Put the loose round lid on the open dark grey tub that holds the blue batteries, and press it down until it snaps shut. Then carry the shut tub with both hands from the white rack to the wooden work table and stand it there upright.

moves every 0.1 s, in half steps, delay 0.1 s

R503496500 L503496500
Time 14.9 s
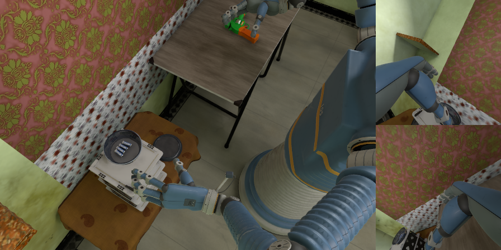C561 R568743533437536431427502568154t526483696i537667699m507668700r478668694e655622538 L477753342440534572579542546154t526517696i537333699m507332700r478331694e561660255

hold
Li502500500m501500500r500517502
Li503500500m502500500r500566490
Li504500500m503500500r502593454
Lm503500500r504579417
Lr504536427
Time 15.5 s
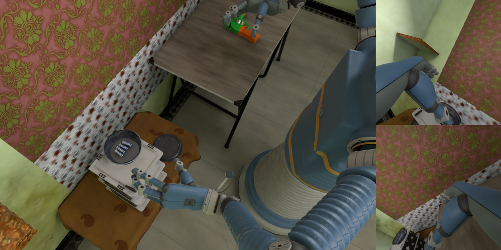C561 R568743533437536431427502568154t526483696i537667699m507668700r478668694e655622538 L477753342440534572579542546154t526517696i541333699m510332700r480429647e561659255

hold
Lr500500489
Lr500500497
hold
Ri501500500m501500500r500484502
Ri503500500m502500500r500434490
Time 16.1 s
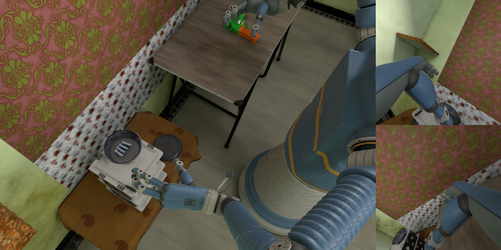C561 R568743533437536431427502568154t526483696i537667699m507668700r478668694e655622538 L477753342440534572579542546154t526518696i541333699m511332700r482435607e561660255

Ri504500500m503500500r502407454
Rm503500500r504421417
Rr504464427
hold
R501498498r500500488
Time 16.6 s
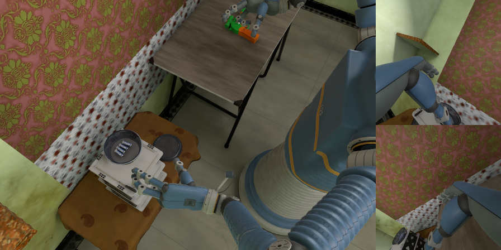C561 R568743533437536431427502568154t526482696i541667699m511668700r482564612e655622538 L477753342440534572579542546154t526518696i541333699m511332700r482435607e561660255

Rr500500497 Lt500499500i500502501m500501500
L503500502t500491502i500513501m500509500
L507502511t500486502i500515501m500512500
L513508523500500497500t500486502i500511500m500512500
L521514539501500493500i501510499m500512500
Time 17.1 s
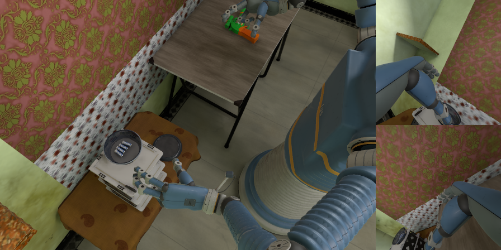C561 R568743532437536431427502568154t526482696i541667699m511668700r482565607e655622538 L478754343440534572579542546137t526508698i541347700m511342700r482435607e560660256

L529522558499500489500t500496500i500511500m500512500
L538530575497502488500i500511500m500512500
L544538590497502485500t500498498i500513500m500512500
L550542602498502483500t500492499i500512500m500512500
L552546609499502482500t500490500i500512500m500512500
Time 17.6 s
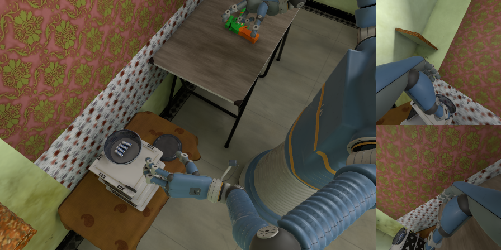C561 R568744533437536431427502568154t526482696i541667699m511668700r482565607e655622538 L484760357443540572582536545111t527499698i542365700m511361700r482435607e552663267

L555546611499504482500t500489500i500512500m500512500
L554548613498504480500t500489500i500512500m500512500
L553548612498504480500t500489500i500512500m500512500
L551554610498504480500t500489500i500512500m500512500
L548560608499504479500t500489500i500505500m500512500
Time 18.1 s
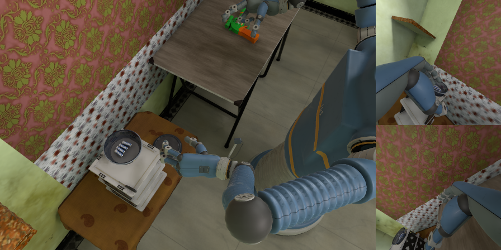C561 R568744533437536431427502568154t526482696i541667699m511668700r482565607e655622538 L495771381449548571586524545074t527482698i541384700m511380700r482435607e541669287

L540566605498504476500t500489500i500504500m500505500
L533574601498504476500t500489500i500502500m500504500
L523582594497504475500t500488500
L517590586496504472500t500499500
L507596579498504470500t500494499i500504499m500504499r500500498
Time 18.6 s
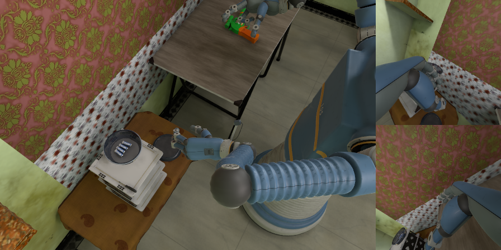C561 R568744533437536431427503568154t526482696i541667699m511668700r482565607e655622538 L503790405460558571590508543049t527465698i541390700m511390700r482435607e535678308

L498602572496504469500t500496500i501500500m501500500r500499500
L487608563496504469500t500493499i500502499m500502499r500500499
L478612554496504469500t500489498i499504499m500504499r500499496
L471612541495504471500t500499500i500499500m500499500r500500501
L465606531496504472500i500497501
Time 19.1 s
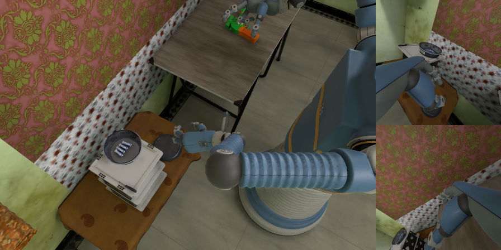C561 R568744533437536431427502568154t526482696i541667699m511668700r482565607e655622538 L502812418474565571591491541036t527456697i541394699m511394698r482435603e533688319

L464596523497502475500r500501503
L468586515496502479500
L470570510495500484500t500501500
L475556506495500486500
L479540504496500489500
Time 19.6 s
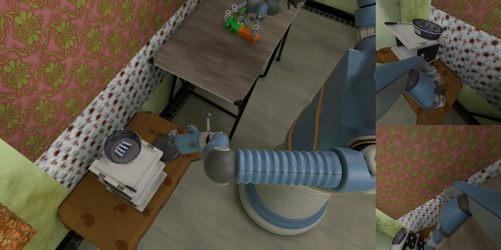C561 R568744533437536431427502568154t526482696i541667699m511668700r482565607e655622538 L496832424487570570589476540043t527460698i541390700m511391699r482436607e533696324

L486528499498500493500
L490514497
hold
hold
hold
